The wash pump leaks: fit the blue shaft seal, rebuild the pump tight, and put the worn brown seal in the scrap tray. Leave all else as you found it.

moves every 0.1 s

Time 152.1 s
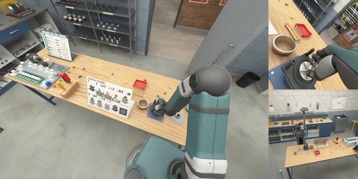C556 R552697339500600500503500600021t516534624i523574625m507565625e555557296 E535556

hold
Rt499508498i500496500m499496499
Rt499509497i499495499m500495498
Rt499511496i499494499
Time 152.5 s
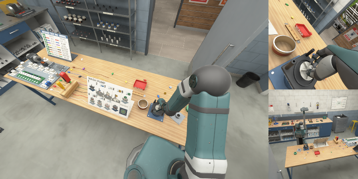C556 R552697339500600500503500600019t517535624i524574625m506565625e555557296 E535556

Rt500512496i499493499m500494498
hold
Rt500513496i499492499
Rt499513496
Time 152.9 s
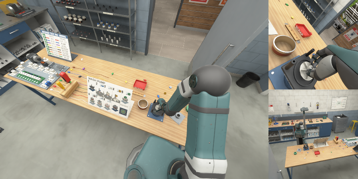C556 R552697339500600500503500600019t517535624i523574626m507564625e555557296 E535556

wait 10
Rt499507498i500496499m500497499
Rt501500500i500501500m500499500
Rt500499500m500501500
hold
hold
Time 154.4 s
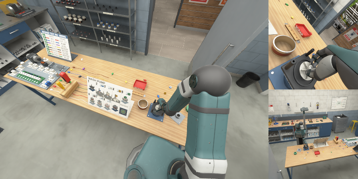C556 R552697339500600500503500600021t517533624i523575626m507565625e555557296 E535556

Ri500498500
hold
hold
Rt498498500i500499500m500496500
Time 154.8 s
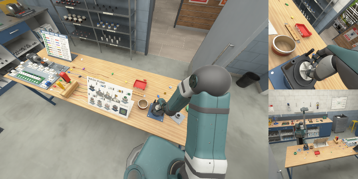C556 R552697339500600500503500600021t517533624i524574626m507565625e555557296 E535556

hold
Rm500501500
Rt499505499i500497500m500499499
Rt500512497i500494499m499496498
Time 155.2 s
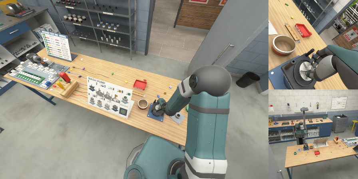C556 R552697339500600500503500600021t516533624i524573626m507564625e555557296 E535556

Rt500515495i499492498m499493497
Rt500511496i499493498m499495498
Rt500512496m500494498
Rt500513496i499491499
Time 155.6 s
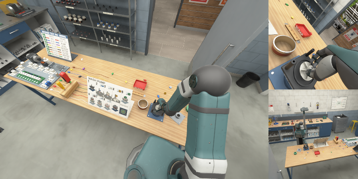C556 R552697339500600500503500600019t517535624i523573625m506563625e555557296 E535556

hold
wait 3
Rt500506498i500495499m500497499
Rt500501500i500500499m500501500
Rt500498500i500502500m500502500
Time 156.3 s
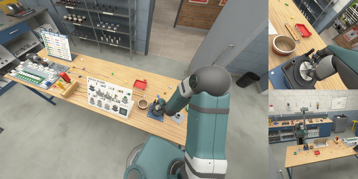C556 R552697339500600500503500600020t517534624i524574626m507564625e555557296 E535556

Rt500499500
hold
hold
Rt498497500i500493499m499495500
hold
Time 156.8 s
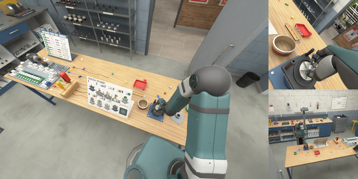C556 R552697339500600500503500600021t517533624i524574626m507564625e555557296 E535556

Ri500493499m500495500
Rt499504499i500497499m500499499
Rt499511498i499495499m500497498
Rt500516495i499493498m499495496
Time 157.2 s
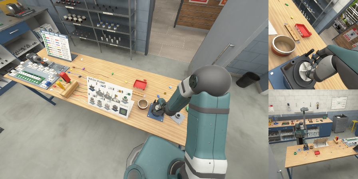C556 R552697339500600501503499600020t517532624i524572625m507563625e555557296 E535556

Rm499494497
hold
Rt500512496
hold
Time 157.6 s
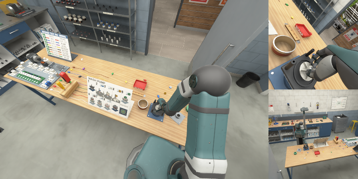C556 R552697339500600500503500600019t517534623i524573625m506563625e555557296 E535556

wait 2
R501499499t499510497m500495498
R501498499t499503499i500492499m500499499
Rt498495501i500494500m500503500
Rt498492501m500505500
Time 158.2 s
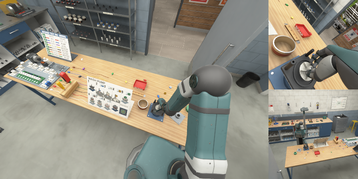C556 R552696339500600501503499600021t516532624i525572626m506564625e555557296 E535556

Rt498492501
Rt498493500i499494499
Rt499495500i499493498
Rt499497500i499492498
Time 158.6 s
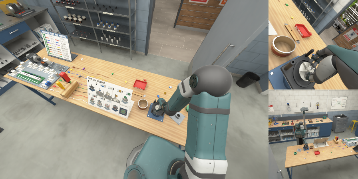C556 R552696339500600501503499600030t515524624i525571626m506568625e555557295 E535556

Rt499503500i499495499m500496500
Rt500505500i499497499
Rm500496500
Rt500505500i499498499m500496500
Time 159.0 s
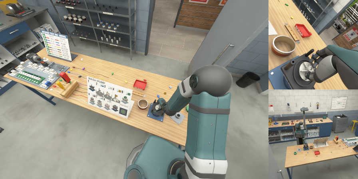C556 R552696339500600500503500600025t516528624i525572626m506564625e555557296 E535556

Rt499504500i499498500m500496500
Rt499504500i499499500m500501500
Rt499504500m500501500
Rt499505500
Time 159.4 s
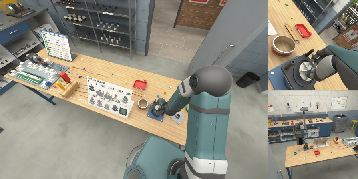C556 R552696339500600500503500600022t516532625i524573626m506564625e555557296 E535556

Rt499505500
Rt499501499i500497499m500499499
Rt500506498i500494499m500496499
Rt500512495i499491498m500493497
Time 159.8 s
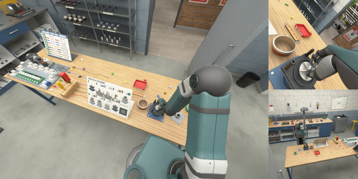C556 R552696339500600500503500600020t516533624i524573626m507564625e555557296 E535556

Rt501516495i499490498m499492497
hold
hold
Rt500514495
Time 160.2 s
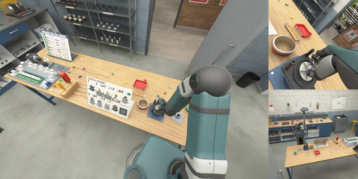C556 R552697339500600500503500600019t516535624i524573626m506564625e555557296 E535556

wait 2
Rt500511496i499491498m500494497
Rt499499499i499497499m500502499
Rt499486501i500503500m500511500
Rt499481501i500505500m500514501
Rt499482501i500505500m500512501
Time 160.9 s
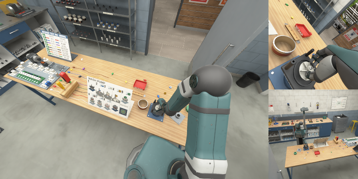C556 R552697339500600500503500600034t516525625i524575626m507572625e555557296 E535556

Rt499491500
hold
hold
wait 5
R500499500
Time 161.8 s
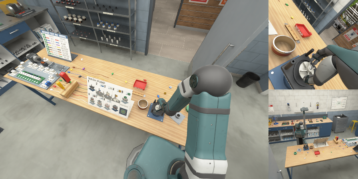C556 R552696339500600500503500600047t515516625i524578626m507578626e555557296 E535556

hold
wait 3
Rt500507500i500495500m500494500
hold
Rt500507500i500495500m500494500
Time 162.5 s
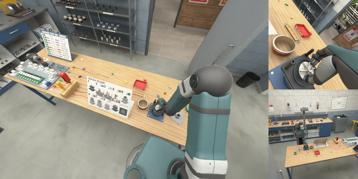C556 R552696339500600500503500600039t515520625i524575626m507574626e555557295 E535556

Rt500505500i500494500m500494500
Rt500505500i500495500m500494500
Rt500504500i500494500m500494500
Rt500505500i500494500m500494500
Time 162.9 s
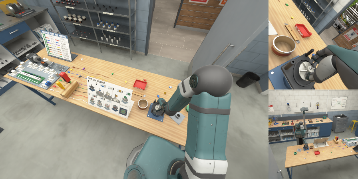C556 R552696339500600500503500600027t515526625i524569626m506567626e555557295 E535556

Rt500505500i500494500m500494500
Rt500505500i500494500m500494500
Rt500505500i500494500m500494500
Rt500505500i500494500m500494500
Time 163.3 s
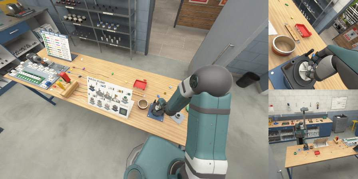C556 R552696339500600500503500600014t515532625i524561626m507560626e555557295 E535556

Rt500505500i500494500m500494500
Rt500500499m500499499
Rt500507498i499497499m500496498
Rt501514495i498495497m499494496
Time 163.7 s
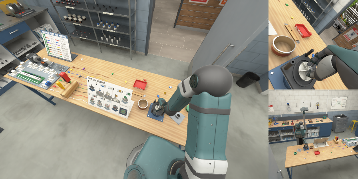C556 R552696339500600500503500600011t515532625i524558626m507558626e555557295 E535556

Rt501516495i498494497m499492496
Rt501512496i499495498m499494497
Rt501511497
hold
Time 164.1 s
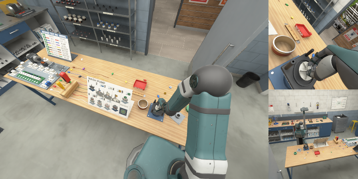C556 R552696339500600500503500600009t515534624i524558625m506557625e555557295 E535556

hold
hold
hold
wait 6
R501493500
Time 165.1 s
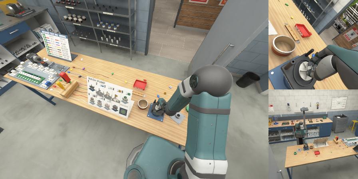C556 R552696339500600500503500600009t515534624i524558625m506557625e555557295 E535556

R501486500
R500482500
R500482499
R500478500
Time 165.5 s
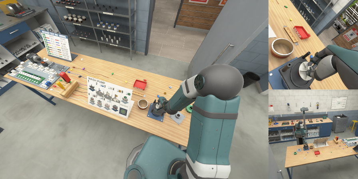C556 R552690339500600500503500600009t515534624i524558625m506557625e554551290 E535556

R502474501500501500500
R509475504500503500500
R518480508499505500500
R530491515499507500500
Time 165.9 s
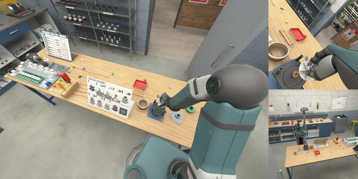C556 R556680341500600500507500600009t515534624i524558625m506557625e556544282 E535556

R541502521500510500500
R547511523500511500500i499494498
R550514524500510500500t500513496i498493498
R550518523500509499500t501515495i498492497m500493497
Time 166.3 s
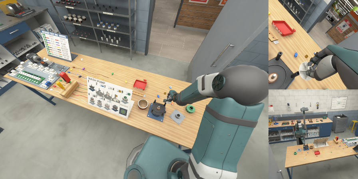C556 R574683350499600499522501598009t515534624i524558625m506557625e564549287 E535556

R549523522501509499500t501516495
R547528521501508499500m500492497
R546531521500507499500
R545533520500507500500
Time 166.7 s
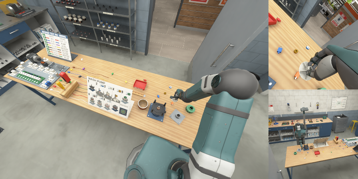C556 R593694360500600499533501595008t515534624i524558625m506557626e575562296 E535556

R543533520501507500500
R541534518501506499500
R537535516501505499500
R525537511
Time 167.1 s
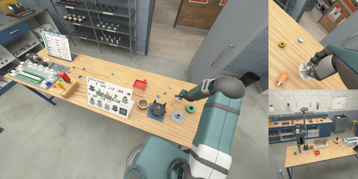C556 R609708368500600499541501591008t515534624i524558625m506557626e584578302 E535556

R513536506
R505527502501501499500
R502517500
R501508499t501513496i499493498m500493497
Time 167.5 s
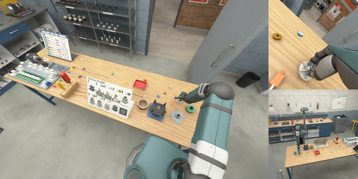C556 R613720369500600500543500591008t515534624i524558625m506557626e587589305 E535556

Rt501511497i499494498m500494497
R500501499500500500500
hold
R500500500
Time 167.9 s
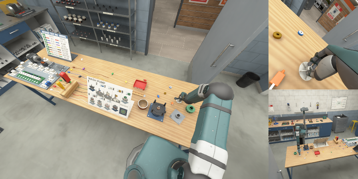C556 R613721369500600500543500590009t515534625i524557625m507557626e587589306 E535556

hold
Rt500506498i499497499m500497499
Rt500501500i500501500m500499500
Rt500498500i500502500m500502500
Rt500496500i500504500m500504500
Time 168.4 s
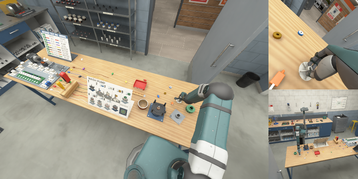C556 R613720369500600500543500591011t515532625i524559625m507558626e587589306 E535556

Rt500490499i500510499m500512499
Rt500479499i500522499m500524498
Rt500483500i500519500m500519499
Rt500490500i500512500m500511500
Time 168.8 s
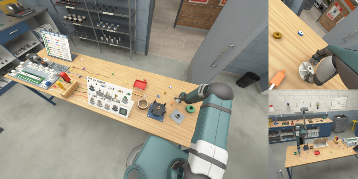C556 R613720369500600500543500591047t515516624i524577625m507578625e587589306 E535556

hold
hold
hold
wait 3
R500496500
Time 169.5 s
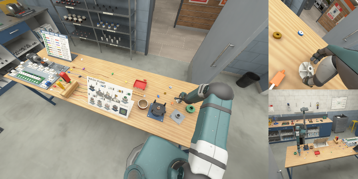C556 R613720369500600500543500591053t515513624i524581625m507581625e587589306 E535556

R500488500
R497477498
R492467496500499500500
R482464492500497500500
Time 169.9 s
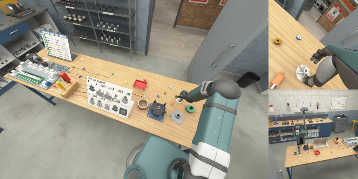C556 R611710368500600500542499591053t515513624i524581625m507581625e585581303 E535556

R470466486500495500500
R461470481499494500500
R456472479499494501500
R454473478500493501500
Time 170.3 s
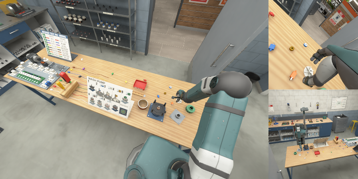C556 R595697360500600500534500594053t515513624i524581625m507581625e577566298 E535556

R453473478500492500500
R452475478499491500500
R451477478499491501500
R449481477499490501500
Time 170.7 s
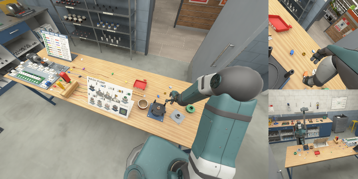C556 R575686350501600501522499598053t515513624i524581625m507581625e567553291 E535556

R448485476499489501500
R450490478500489501500
R455495481500490501500
R465506485499492501500
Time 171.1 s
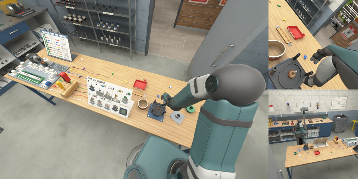C556 R557683341501600501507499600053t515513624i524581625m507581625e557547285 E535556

R477520491499495501500
R488529496
R494529499500499500500
R497521499
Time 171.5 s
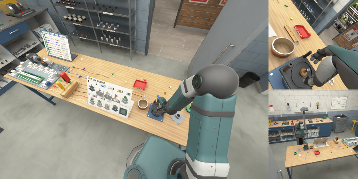C556 R552694339500600500503500600053t515513624i524581625m507581625e554554292 E535556

R499510499
hold
hold
R501506500
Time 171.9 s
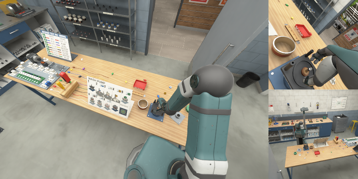C556 R552696339500600500503500600053t515513624i524581625m507581625e554556295 E535556

R501514500
R501518500
R500517500
R500510500
